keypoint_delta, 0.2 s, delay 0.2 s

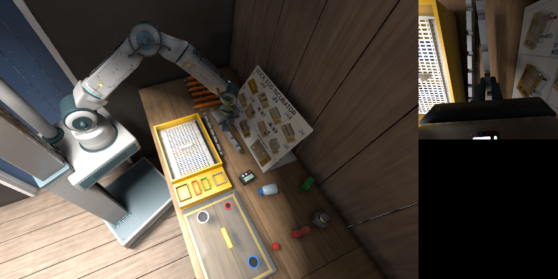R 77 797 598, -2 100 -1, 89 2 46, 11. Base. Camera 881, 0 83 55, 100 0 0

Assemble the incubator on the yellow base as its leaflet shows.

R414465459488497501469500489 B500500500
